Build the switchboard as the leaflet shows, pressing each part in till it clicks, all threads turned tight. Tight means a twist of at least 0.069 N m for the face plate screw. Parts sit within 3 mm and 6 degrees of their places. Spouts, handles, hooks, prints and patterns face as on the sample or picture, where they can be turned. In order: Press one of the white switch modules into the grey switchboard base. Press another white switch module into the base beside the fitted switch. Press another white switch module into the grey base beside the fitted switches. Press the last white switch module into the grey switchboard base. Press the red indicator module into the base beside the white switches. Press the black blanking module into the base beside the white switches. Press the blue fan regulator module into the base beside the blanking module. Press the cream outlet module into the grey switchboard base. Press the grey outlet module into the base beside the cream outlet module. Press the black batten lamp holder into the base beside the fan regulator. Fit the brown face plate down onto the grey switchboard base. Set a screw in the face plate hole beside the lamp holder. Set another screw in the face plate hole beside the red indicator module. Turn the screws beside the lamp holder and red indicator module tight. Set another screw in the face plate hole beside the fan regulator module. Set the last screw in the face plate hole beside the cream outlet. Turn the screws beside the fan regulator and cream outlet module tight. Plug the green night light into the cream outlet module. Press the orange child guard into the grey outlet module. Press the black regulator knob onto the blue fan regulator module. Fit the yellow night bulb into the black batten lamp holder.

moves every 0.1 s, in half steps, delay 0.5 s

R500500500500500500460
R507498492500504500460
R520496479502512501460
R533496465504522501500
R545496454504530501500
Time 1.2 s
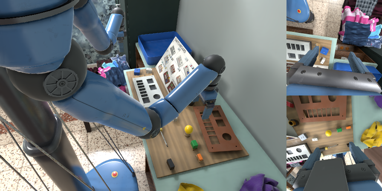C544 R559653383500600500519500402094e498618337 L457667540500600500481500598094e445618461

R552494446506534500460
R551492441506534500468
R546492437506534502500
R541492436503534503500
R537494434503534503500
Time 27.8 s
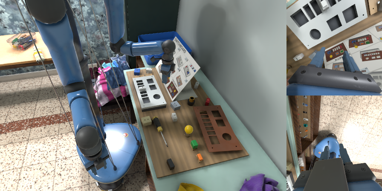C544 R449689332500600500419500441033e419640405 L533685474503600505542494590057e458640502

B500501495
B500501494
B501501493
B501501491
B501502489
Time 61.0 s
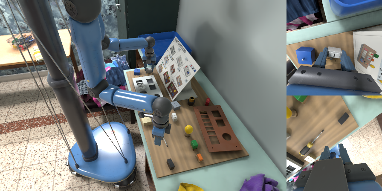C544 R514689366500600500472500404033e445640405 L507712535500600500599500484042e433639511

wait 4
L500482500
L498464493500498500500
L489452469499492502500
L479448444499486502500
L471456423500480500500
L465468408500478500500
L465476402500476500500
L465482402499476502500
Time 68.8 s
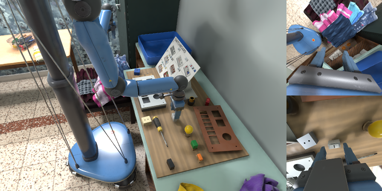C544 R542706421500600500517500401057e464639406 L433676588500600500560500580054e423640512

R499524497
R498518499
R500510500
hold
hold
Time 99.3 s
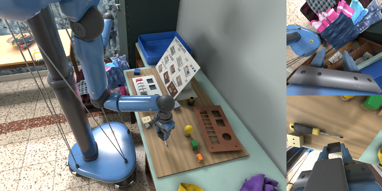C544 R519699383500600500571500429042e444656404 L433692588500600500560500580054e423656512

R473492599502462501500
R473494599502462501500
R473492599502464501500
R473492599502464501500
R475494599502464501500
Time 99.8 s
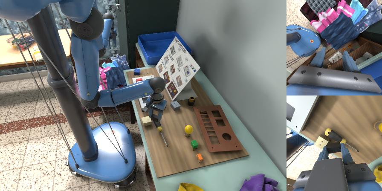C544 R512697410500600499591499458042e434655401 L433692588500600500560500580054e423656512

R475494599502464501500
R475496595501466503500
R480502580501470503500
R484508560502478501500
R490510535502488501500
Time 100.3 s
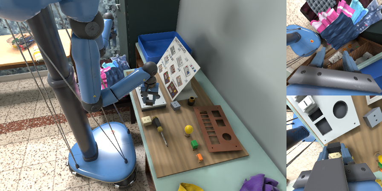C544 R504695437501600499600499492042e438655396 L433692588500600500560500580054e423656512

R498508512
R501504503
hold
hold
R500522500
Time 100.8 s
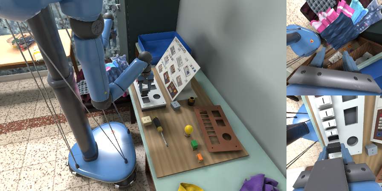C544 R498695460500600500598500521042e447656401 L433692588500600500560500580054e423656512

R500542500501498498500
R500538500
R498524499500500500500
R498518499
R500520500
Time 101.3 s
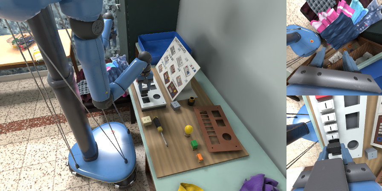C544 R498696461500600500597500523042e448656402 L433692588500600500560500580054e423656512

R500520500
R500522500
R500524500
R500530500
R500532500
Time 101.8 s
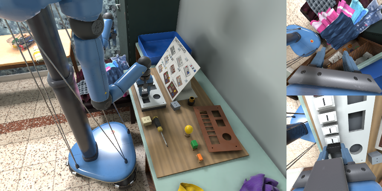C544 R498704461500600500597500524042e447656401 L433692588500600500560500580054e423656512

hold
hold
R500516500
R500502500498500499513
R500500500
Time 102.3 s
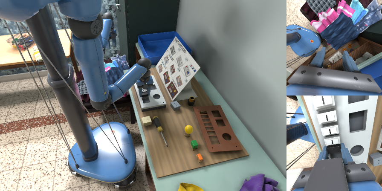C544 R498706461500600501597500524042e447656401 L432692588500600501560499580054e423655512

R500500500500500500500
hold
hold
hold
hold
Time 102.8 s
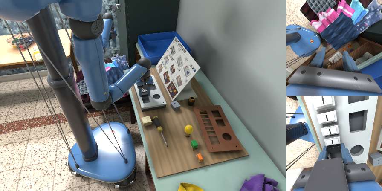C544 R498706461500600500597500524042e446656400 L433692588500600500560500580054e423656512

hold
R500482500 L514502490500506500503
R501462496 L530502479500514500500
R509450473 L549502468500522500500
R516448446 L565504458500528500500
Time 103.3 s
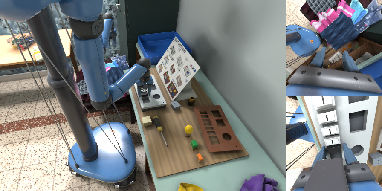C544 R498706461500600500597500524055e446656400 L433692588500600500560500580054e423656512

R524460424 L575504453500532500500
R531476407 L577504448498534499500
R532488399 L575504445498534499500
R532492399 L570506441500534500500
R534494399 L567506438500536500500
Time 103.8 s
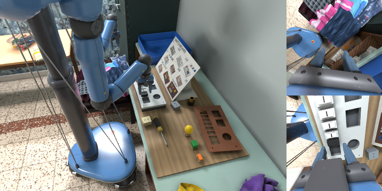C544 R499697457500600500597500524055e446656400 L441693583500600500569500572057e423656509

R534494399 L562504434499536497500
R534494398 L557504431499534497500
R534494398 L555504425498534499500
R533496401 L551506422498534499500
R532500405 L546508418498534499500
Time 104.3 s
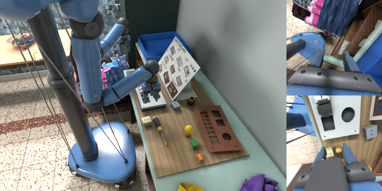C544 R508692431500600501597500524055e439655398 L462694568499600500589501546057e420656503

R526504422 L544514420498534499500
R519508443 L539524427499532497500
R511510466 L529534446499524497500
R504508487 L517536468498514499500
R501504498 L510526484
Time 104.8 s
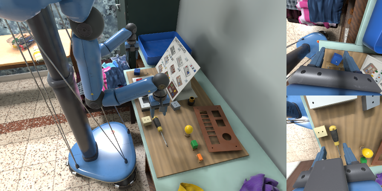C544 R517690404500600501597500524055e439655402 L477695547499600500599501514057e415655502

L504514495
hold
hold
L500500500
hold
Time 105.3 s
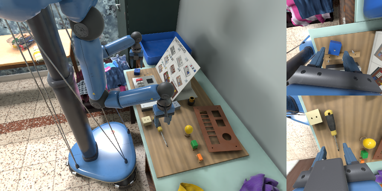C544 R520692393500600500597500524055e444656403 L485703532499600500600501492057e411655503

L500502500
L499512502500502500500
L497524501
L498530499
L500530500503500499500
L500522500
L500514500
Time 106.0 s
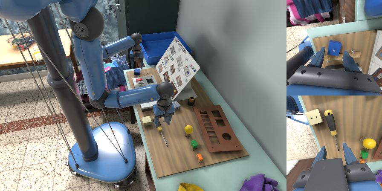C544 R520692393500600500597500524055e444656403 L485704532500600499600500492057e411655503

L500506500
hold
L500500500500500500460
L500500500500500500460
R500500500 L500500500500500500460
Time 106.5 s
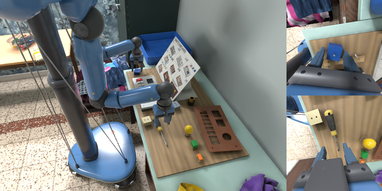C544 R520692393500600500597500524055e444656403 L485711532500600500600500491057e410655503

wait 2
L500500500500500500460
L500500500500500500490
L500500500498500499490
L500500500498500499490
L500500500500500500500
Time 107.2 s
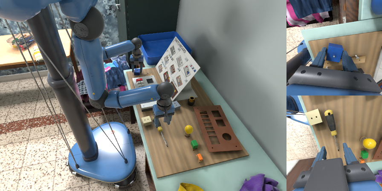C544 R520692393500600500597500524055e444656403 L485712532500600500600500491043e410655503

hold
hold
hold
L500482500
L500462500
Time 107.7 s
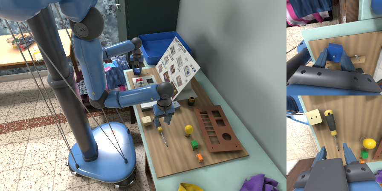C544 R520692393500600500597500524055e444656403 L485712532500600500600500491042e410655503

L500438500
L500424494
L505434466500496500500
L513456437500492500500
L518478415499490502500
L520494403497488501500
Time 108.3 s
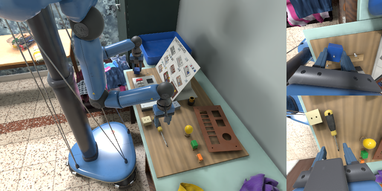C544 R520692393500600500597500524055e444656403 L485707532500600500600500491042e411655503

L520500397498488499500
L520502397498488499500
L519502399498488499500
L519500399498488499500
L520500397498488499500
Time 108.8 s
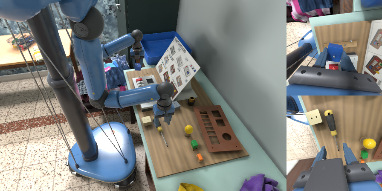C544 R520692393500600500597500524055e444656403 L487694520500600501600500496042e411655505

L522500398498488499500
L522502398499488502500
L522502398499488502500
L521502399498490499500
L518504407498490499500
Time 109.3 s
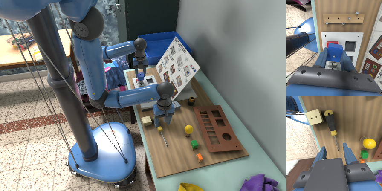C544 R520692393500600500597500524055e444656403 L493694489500600501600500508042e419656508

L515508425498490499500
L510512444498492499500
L506512468
L502508488
hold
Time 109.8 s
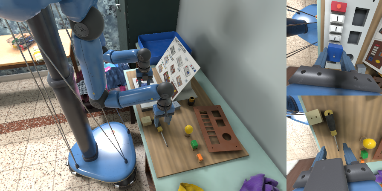C544 R520692393500600500597500524055e444656403 L498694461500600501598500519042e433655500

hold
L500500500
hold
hold
L502518501
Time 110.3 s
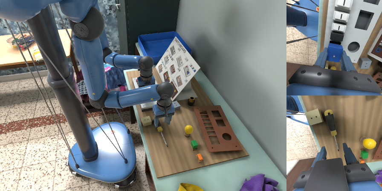C544 R520692393500600500597500524055e444656403 L500697451500600500597500523042e437654497

L502534501
L499532502
L499522502
L500516500
L500518500
L500520500
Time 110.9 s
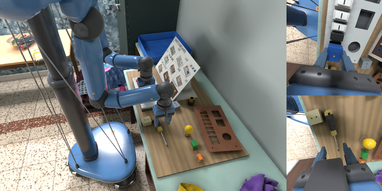C544 R520692393500600500597500524055e444656403 L500699450500600500597500523042e437654497

L500522500
L500522500
L500528500
L500530500500500500500
hold
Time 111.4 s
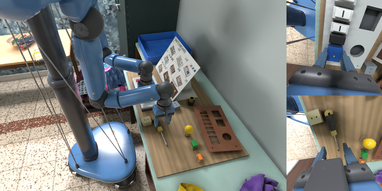C544 R520692393500600500597500524055e444656403 L500705451500600500597500523042e436654497

hold
L500516500
L500502500500500500513
L500500500
hold
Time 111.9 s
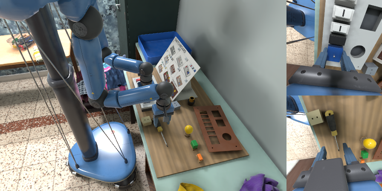C544 R519692393501600500597499524055e444655403 L500706451500600500597500523042e436654497

hold
hold
hold
hold
hold
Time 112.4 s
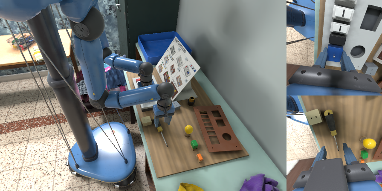C544 R520692393500600500597500524055e444656403 L500706451500600500597500523042e436654497

R494502506500512500503 L500482500
R487504513500524500500 L499464504
R484504516500532500500 L496452520
R484506516500536500500 L490452541
R485506518500536500500 L485466569
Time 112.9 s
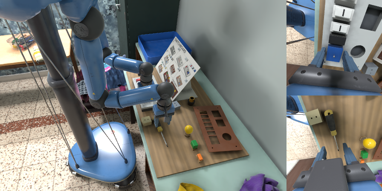C544 R520692393500600500597500524055e444656403 L501706451500600500597500523055e436654497

R483506520500536500500 L480484592
R484504518500536500500 L479492601
R484504518500536500500 L478496602
R484506518500536500500 L478498602
R484506518500536500500 L480500603
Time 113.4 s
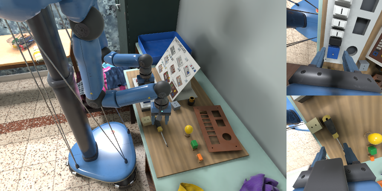C544 R516694397500600500600500494058e439655403 L499695460500600500597500523055e432655501

R484506518500536500500 L480500603
R484508518502536501500 L480498603
R484508518502538501500 L478498604
R484508518500536500500 L478498604
R484508518500536500500 L480498603
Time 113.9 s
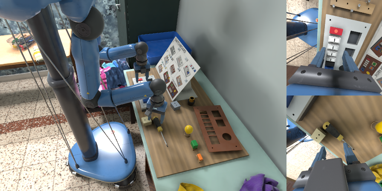C544 R512695402500600500593500463058e435655403 L494694485500600499597500523055e421656508

R484510518500536500500 L480498603
R484512518500536500500 L480498603
R484512518500536500500 L480498603
R484514518500536500500 L481498601
R484518516500536500500 L482498597
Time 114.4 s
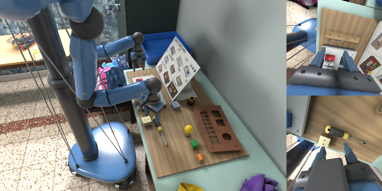C544 R507697407500600500572500430058e429654401 L487693517500600499597500523055e411655506

R484526516501534498500 L486500580
R487530515502530501500 L490500556
R491522508502518501500 L492500535
R497512501 L496498520
L499498508
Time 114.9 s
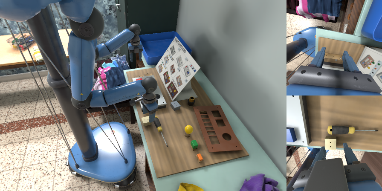C544 R503701411500600499546499411058e425653399 L482692542501600499597500523055e415655503

R500500500500500500500 L501500503
hold
hold
R502516501
R502530501
